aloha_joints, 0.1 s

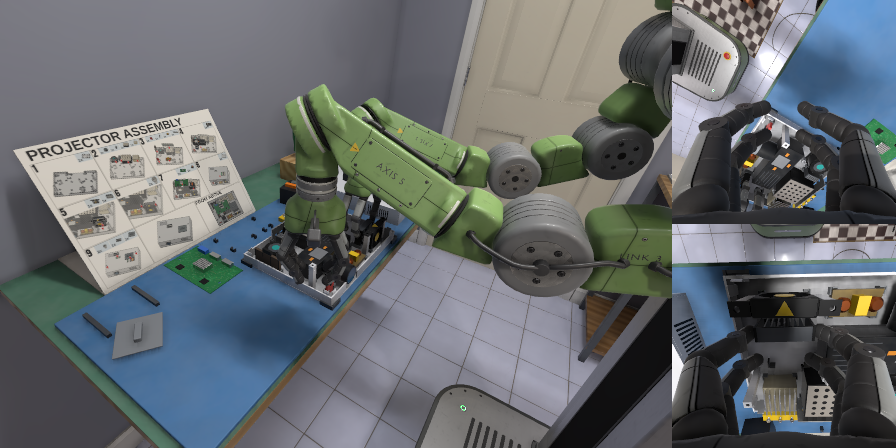R joints -21 9 45 55 126 140 57, 532 -24 62, 0 0 -100, -1 100 0, 61, tips 18 -37 147, 18 39 147, -18 32 146, -18 -33 146. L joints 9 -24 87 51 63 -151 -93, 469 256 129, 0 0 -100, 84 54 0, 28, tips 19 22 146, 18 -22 146, -18 -22 146, -18 22 146. Torso joints 679. Base. Camera 213 622 506, 43 -73 -53, -84 -54 6
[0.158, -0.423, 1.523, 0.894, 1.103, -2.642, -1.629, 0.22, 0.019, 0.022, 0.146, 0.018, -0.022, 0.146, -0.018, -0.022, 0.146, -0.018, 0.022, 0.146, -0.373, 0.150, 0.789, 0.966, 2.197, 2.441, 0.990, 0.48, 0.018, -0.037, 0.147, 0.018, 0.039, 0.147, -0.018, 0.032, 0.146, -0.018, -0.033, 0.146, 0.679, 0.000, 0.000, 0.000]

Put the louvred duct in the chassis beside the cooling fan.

[0.158, -0.422, 1.523, 0.894, 1.103, -2.642, -1.630, 0.22, 0.019, 0.021, 0.146, 0.018, -0.022, 0.146, -0.018, -0.022, 0.146, -0.018, 0.022, 0.146, -0.374, 0.150, 0.788, 0.965, 2.197, 2.441, 0.991, 0.46, 0.018, -0.037, 0.147, 0.018, 0.039, 0.147, -0.018, 0.033, 0.146, -0.018, -0.033, 0.146, 0.679, 0.000, 0.000, 0.000]
